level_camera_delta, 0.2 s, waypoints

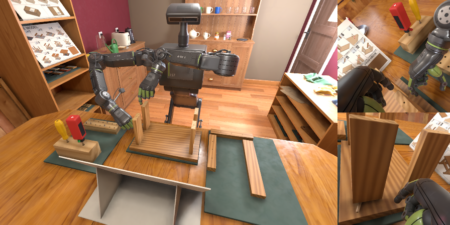R -196 570 717, 39 90 19, 62 -10 -78, 45, tips 13 6 122, 15 88 122, 7 44 74, -10 40 66, -21 39 60. L -113 403 733, -6 99 8, 57 -3 82, 50, tips 15 -2 124, 15 -91 126, 6 -44 74, -10 -41 66, -21 -39 59. Base. Camera 1397, 0 56 83, 100 0 0

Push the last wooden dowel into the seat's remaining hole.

R501515500498499501499t501500500i500499500m499500499r500500500l500500499 L491501500492477487499t500500500i500500500m500500500l500500500 B500500500
